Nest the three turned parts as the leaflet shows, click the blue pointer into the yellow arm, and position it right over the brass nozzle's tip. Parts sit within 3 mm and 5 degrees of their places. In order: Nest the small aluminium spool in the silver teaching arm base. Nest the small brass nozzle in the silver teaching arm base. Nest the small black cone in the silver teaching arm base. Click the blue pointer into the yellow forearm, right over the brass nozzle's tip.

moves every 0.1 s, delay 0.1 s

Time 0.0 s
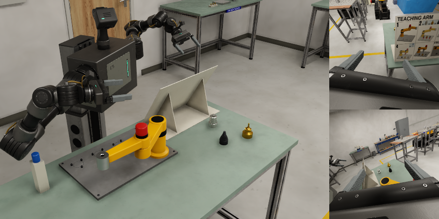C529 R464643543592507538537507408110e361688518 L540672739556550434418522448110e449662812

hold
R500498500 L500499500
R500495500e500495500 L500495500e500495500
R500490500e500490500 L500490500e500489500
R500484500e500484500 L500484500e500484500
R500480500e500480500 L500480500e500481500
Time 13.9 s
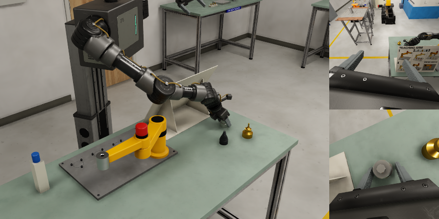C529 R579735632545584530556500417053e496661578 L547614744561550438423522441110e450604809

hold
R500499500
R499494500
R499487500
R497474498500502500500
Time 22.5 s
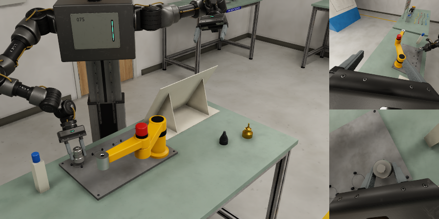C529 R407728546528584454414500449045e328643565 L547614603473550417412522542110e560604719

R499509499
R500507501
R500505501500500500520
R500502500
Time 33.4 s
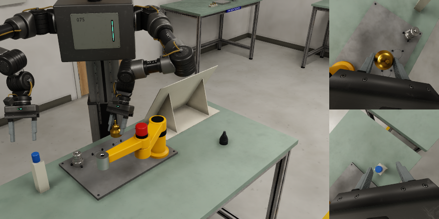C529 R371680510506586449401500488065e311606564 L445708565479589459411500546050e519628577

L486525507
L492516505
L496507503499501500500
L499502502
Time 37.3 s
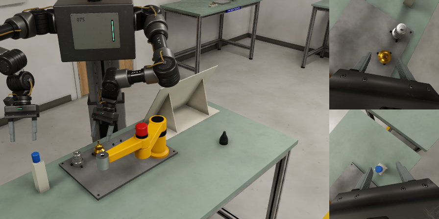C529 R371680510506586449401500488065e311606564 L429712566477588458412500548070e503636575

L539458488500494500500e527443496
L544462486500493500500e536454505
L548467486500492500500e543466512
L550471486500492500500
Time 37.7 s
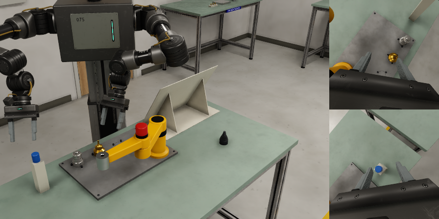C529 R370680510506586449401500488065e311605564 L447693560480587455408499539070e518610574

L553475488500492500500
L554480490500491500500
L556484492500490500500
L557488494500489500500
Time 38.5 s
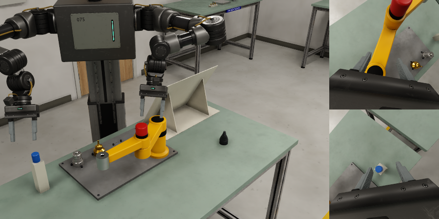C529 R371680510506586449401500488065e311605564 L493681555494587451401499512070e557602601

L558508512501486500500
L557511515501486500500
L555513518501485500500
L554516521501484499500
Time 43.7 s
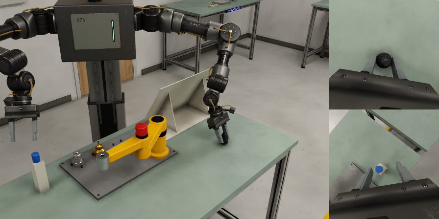C529 R371680510506586449401500488065e311606564 L572733590531591472432500426041e576622645

L478457486499503499500
L471455482499504499500
L465456480500505499500
L462457479500506499500
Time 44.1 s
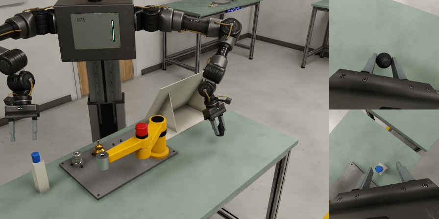C529 R371680510506586449401500488065e311606564 L563715584530590469429500430041e576616643

L459460480500507499500e492488465
L457462481500507500500e489485460
L454464482500508500500e485483455
L452466482499508499500e479478448
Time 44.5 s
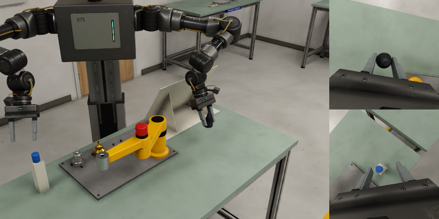C529 R371680510506586449401500488065e311605564 L548701577528590467423500436041e574612633

L451468482499509499500e473467444
L449470481500509500500e465459442
L448472481501510500500e458455445
L447475482500511500500e455459451
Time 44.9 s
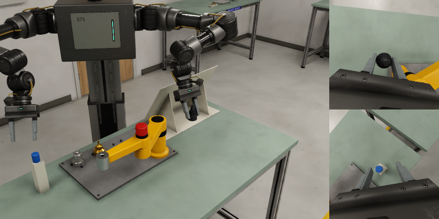C529 R371680510506586449401500488065e311606564 L526687569523590462415500447041e559595606

L446478482500511500500
L445482483500511500500e453474461
L444487483500512500500e449476464
L443491484500513500500e451482469
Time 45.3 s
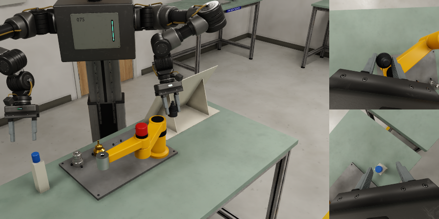C529 R371680510506586449401500488065e311606564 L506680562518590460409500459041e545586593

L442498487500514500500e454494472
L442506491500514500500e455505473
L447517500500514500500e458515475
L452526508500515501500e463524479
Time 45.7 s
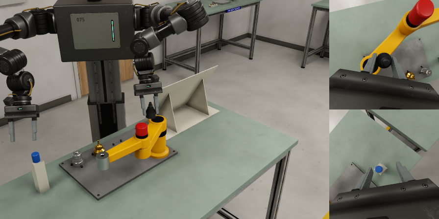C529 R371680510506586449401500488065e311605564 L483680556510590457403501477041e525583580

L460534517500516501500e468534482
L468538525500516501500e476539486
L477541532500516500500e485546491
Re500502500 L484542536501517500500e494554496
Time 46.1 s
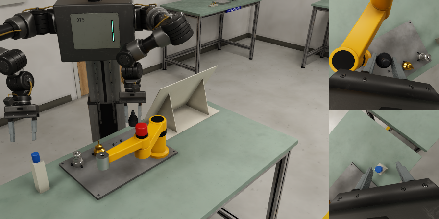C529 R371680510506586449401500488065e311605564 L464695563499590456400500502041e510601571

L489540538501517500500e501554502
L493539539501517500500e507552506
L495529533500514500500e511543508
L497525529501511500500e515538510
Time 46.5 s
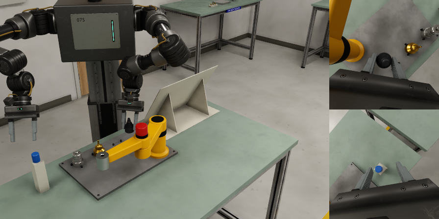C529 R371680510506586449401500488065e310606564 L460712578489591459403500526041e512622573

L499517521500508500500e514527509
L500510513500506500500e511515507
L500504506e506506504
Le502501501
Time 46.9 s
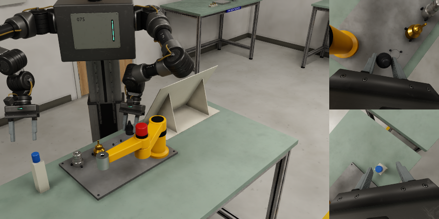C529 R371680510506586449401500488065e311606564 L459718585485591460406500535041e515629576

hold
hold
hold
hold
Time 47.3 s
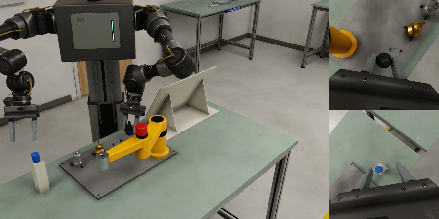C529 R371680510506586449401500488065e311606564 L459718586485591461407500536041e516630576

hold
L496501500
L491504499
L484509498
L478513496
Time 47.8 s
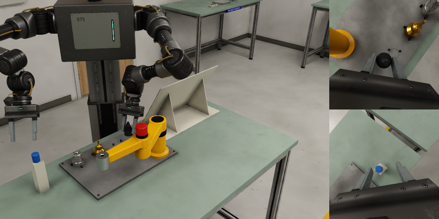C529 R371680510506586449401500488065e311606564 L457720585485591461407500536041e514630576

L476515496500500501500
L477516496
L483515497
L489512499
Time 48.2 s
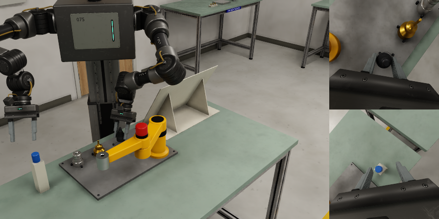C529 R371680510506586449401500488065e311606564 L447727583485591461407500536041e507637576

L495510500
L498509500e501506503
L500506500e502504502
L500504501500500500520e502502500
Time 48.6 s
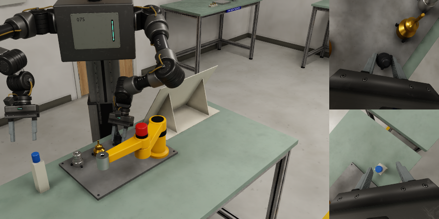C529 R371680510506586449401500488065e311606564 L445732583485591461407500536041e506641577

L500502501
hold
hold
hold
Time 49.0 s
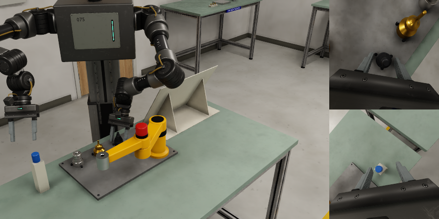C529 R371680510506586449401500488065e311606564 L445732583485591461407500536061e506642578

hold
hold
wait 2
R504503502500498500493 L500493500
R510506503499495500500 L501485500
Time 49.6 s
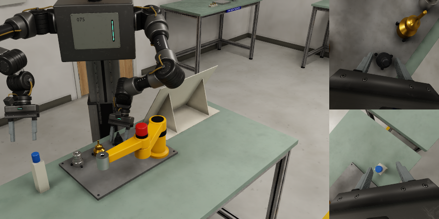C529 R371680510506586449401500488065e311606564 L445732583485591461407500536061e506642578

R514509506499491499500 L502473501
R514510507498489499500 L503463501
R510508506498491499500 L508455495500498500500e485455484
R506505505499494500500 L513453488501496499500
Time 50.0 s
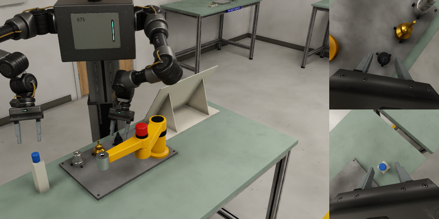C529 R376683512512585449403500478058e310609564 L446722584484591461407499536061e502634574

R504502503 L519454477501495499500
L523457470501493499500
R502500500 L527458466501492499500
L530458467500491499500
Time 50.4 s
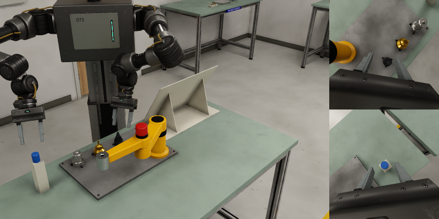C529 R377685513515585449404500472058e310610564 L453704575487591461404500529061e507613571

L533461469500490500500
L536464472500489500500
L543470476499488500500e543471523
L550475480498488500500
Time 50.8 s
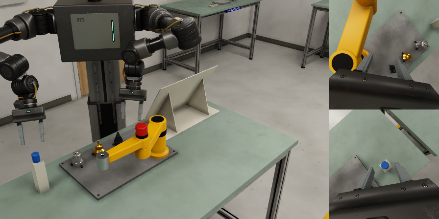C529 R377685513515585449404500473058e310610564 L468686561494591459401500514061e528594579

L556483487498487500500
L559489492498485500500
L560495498498485499500
L558498501498485499500e538500534
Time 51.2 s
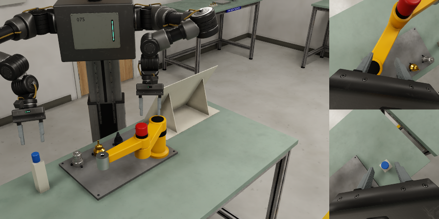C529 R377685513515585449404500473058e310610564 L488680557501590457400500497061e542591589

L553501504497485499500e533503532
L544503505497487500500e525504527
L531503504498491500500e516503519
L519502502499494499500e510503511
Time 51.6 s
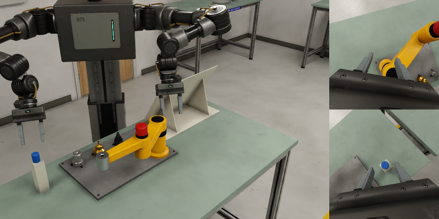C529 R377685513515585449404500473058e310610564 L510680558510589455403500477061e556593602

L508501501e503503503
Le501500501
L499500500500500500500
hold
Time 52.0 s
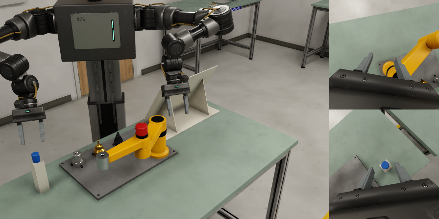C529 R377685513514585449404500473058e310610564 L515680558513588455404500472061e559594605

hold
hold
R501506498
R501513496 L500500500
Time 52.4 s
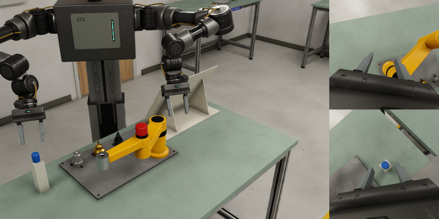C529 R377685513515585449404500473058e310611564 L515680558513588455404500472061e559593605

R502522494499499499500
R502528492
R501529493
R501525495
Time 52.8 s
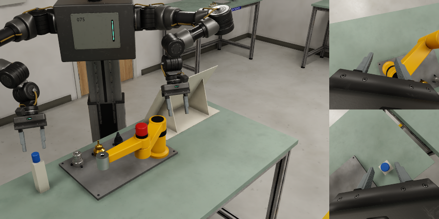C529 R378693511515584449404500472058e311616564 L515680558513588455404500472061e559593605

R501517498
R501510500
R500504501
hold
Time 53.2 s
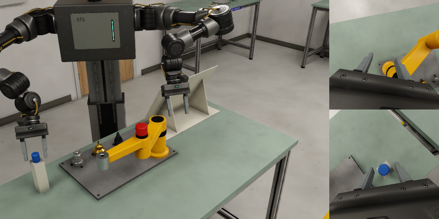C529 R379701509516584449404500472058e312621565 L515680558513588455404500472061e559593605

hold
hold
R500500500500500500460
R500500500500500500460
R500500500500500500460
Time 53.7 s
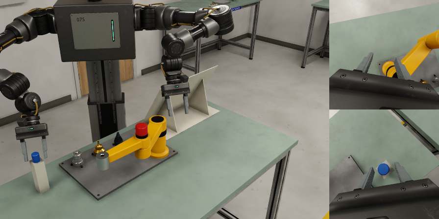C529 R378701509516584448404500472056e312621565 L515680558513588455404500472061e559593605

R500500500500500500468
hold
hold
R500496500
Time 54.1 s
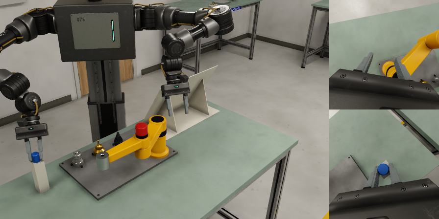C529 R378701509516584448404500472027e312621565 L515680558513588455404500472061e559593605

R500489500
R500476500
R500463500e500473497
R500452500e499467497
